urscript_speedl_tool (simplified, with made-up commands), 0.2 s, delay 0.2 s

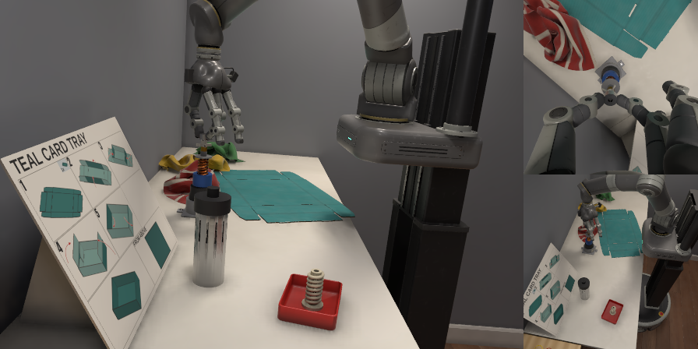R -130 185 1172, 0 100 0, 72 0 -70, 18, tips 0 -22 175, 30 95 176, 0 19 177, -30 95 176. Camera 405, 2 24 97, 100 -8 0

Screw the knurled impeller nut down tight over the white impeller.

speedl(in_tool([0.001, 0.004, 0.001, 0.01, 0.00, -1.00]), a=5)
rq_move(212)
set_thumb([0.000, -0.019, 0.001])
set_index([0.000, 0.000, 0.000])
set_middle([0.000, 0.016, 0.001])
set_ring([0.000, 0.000, 0.000])
